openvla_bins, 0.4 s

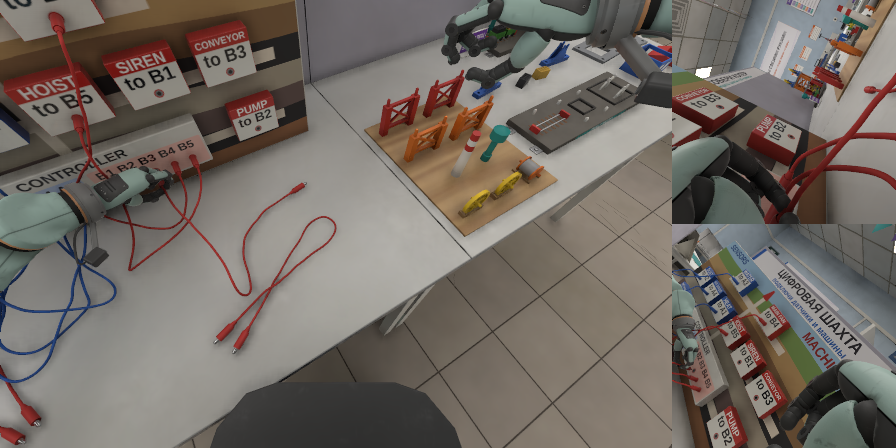R 136 -172 324, -45 23 87, -83 -47 -30, 7, tips 15 26 91, 15 53 92, 5 36 62. L -322 -68 552, 19 -5 98, -67 72 17, 0, tips 14 -32 90, 16 -45 92, 6 -38 53. Base. Head 0 46. Camera 502, 0 -52 -85

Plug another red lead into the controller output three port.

128 128 128 128 128 128 22 128 128 128 128 128 128 128 128 128 126 127 129 128 128 128 0 128 128 128 128 128 128 128 128 128 128 128 128 128 128
